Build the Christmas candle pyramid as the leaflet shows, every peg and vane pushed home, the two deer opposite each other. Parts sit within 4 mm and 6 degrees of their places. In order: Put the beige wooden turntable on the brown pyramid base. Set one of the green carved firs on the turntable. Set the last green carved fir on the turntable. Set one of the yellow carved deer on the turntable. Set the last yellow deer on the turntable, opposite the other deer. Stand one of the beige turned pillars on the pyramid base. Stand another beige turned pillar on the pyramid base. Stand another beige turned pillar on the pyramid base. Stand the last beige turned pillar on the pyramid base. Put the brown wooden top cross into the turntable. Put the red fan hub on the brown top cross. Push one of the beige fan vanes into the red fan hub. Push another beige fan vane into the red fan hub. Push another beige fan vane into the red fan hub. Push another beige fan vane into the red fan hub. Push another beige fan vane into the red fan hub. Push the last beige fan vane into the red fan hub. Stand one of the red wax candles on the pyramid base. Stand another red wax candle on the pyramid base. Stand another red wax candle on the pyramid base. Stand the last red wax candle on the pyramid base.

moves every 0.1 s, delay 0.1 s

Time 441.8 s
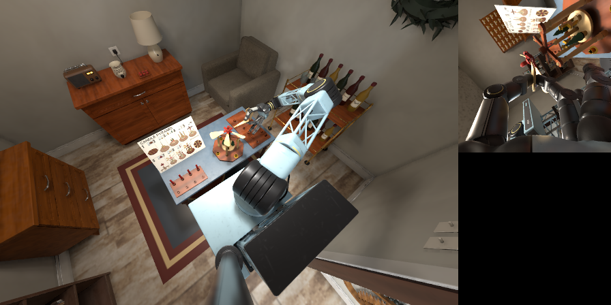C561 R531715440415526454545581463000t500487675i530600675m500507677r470600675e600617389

R495501497
R495501497
R495501498
R495501498
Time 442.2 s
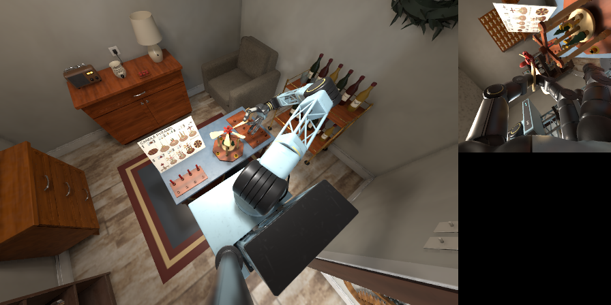C561 R529716439415526454545581463000t500487675i530600675m500507677r470600675e600617390

R495501497
R495501497
R495501497501500500500
R495501498
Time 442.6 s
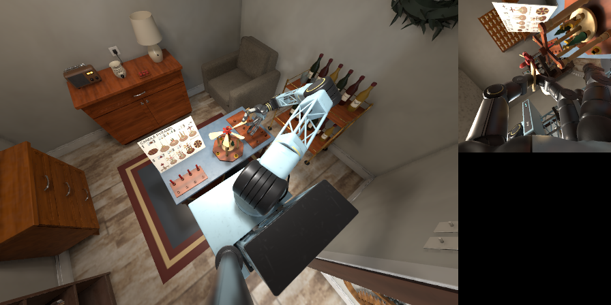C561 R527716438415526453545581463000t500487674i530600675m500507677r470600675e599617390

R495501497e502501499
R495501497e502502499
R495500497
R495498498500500499500
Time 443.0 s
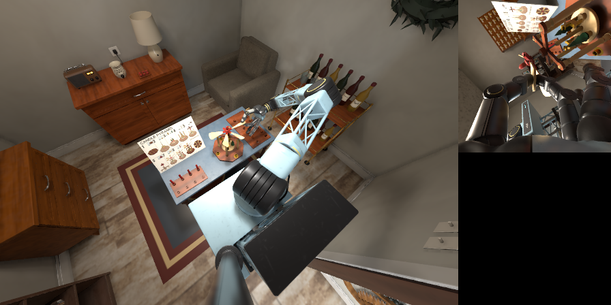C561 R525717437416527454545582464000t500487674i530600675m500507677r470600675e600617389

R495498498
R496499498501500499500
hold
hold
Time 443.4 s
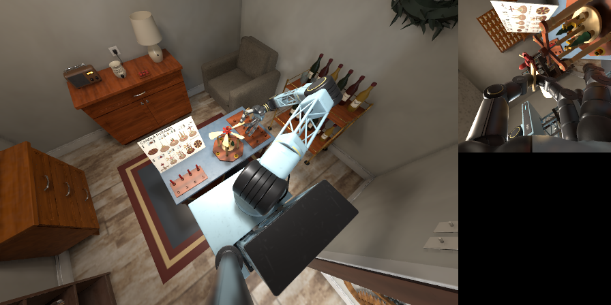C561 R523717436416528454546581464000t500487674i530600675m500507677r470600675e600615389

hold
hold
hold
Re494495504
Re486488509
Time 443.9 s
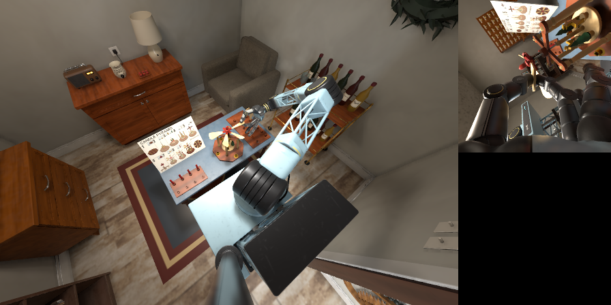C561 R523716436416528454546581465000t500487674i530600675m500507677r470600675e600615389

Re481485512
Re478485513
Ri500499500m500465478e478488513
Re478488512
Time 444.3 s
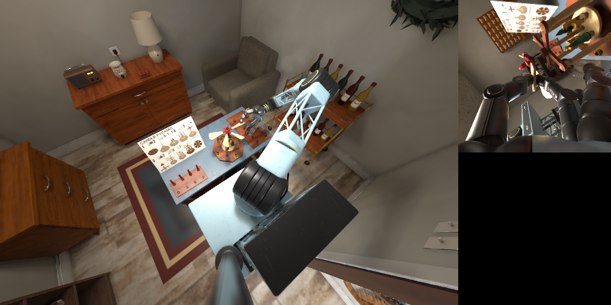C561 R523717436416528454546581465000t500487674i530600675m500507677r470600675e593610394

Re478488511
Ri500497501e476489512
Re476490511
Re474492512
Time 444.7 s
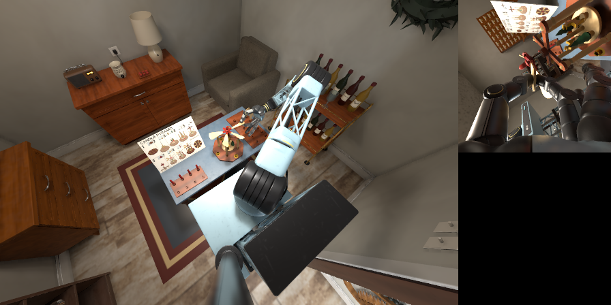C561 R523717436416528454546581465000t500487674i530597675m500508677r470600675e584605398

Re475493511
R501500496500504500500
R504500490499509500500
R508500482499516500500
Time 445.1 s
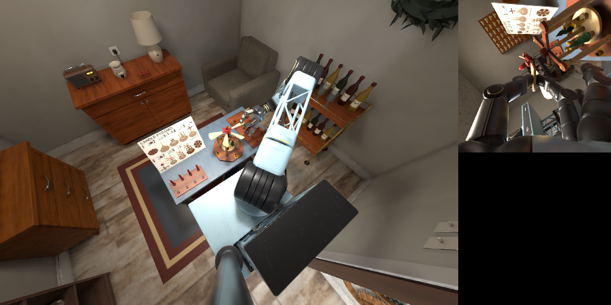C561 R524717435414528457545581463000t500487674i530596676m500508677r470600675e576602402

R508500476500522500500
R507500472500525500500
R506500470500526500500e537476468
R503500470500526500500
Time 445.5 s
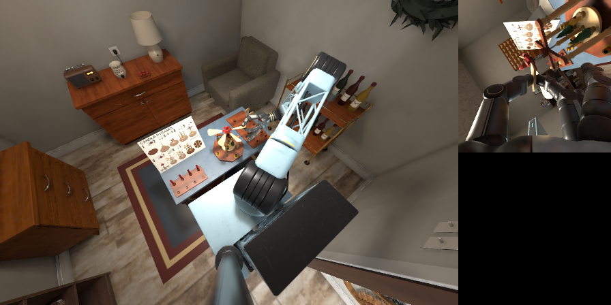C561 R526717427405527485531581451000t500487674i530596676m500508677r470600675e588593393

R499500470500527500500
R497500470500526500500
R494500471500526500500
R491500472500525500500
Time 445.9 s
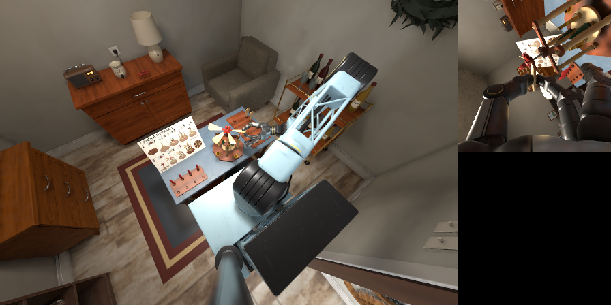C561 R526717415406527521511582443000t500487674i530596676m500508677r470600675e604587379

R488499473500525500500
R490499478500520500500
R492499485499515500500e515511485
R494500493499508500500e502504499
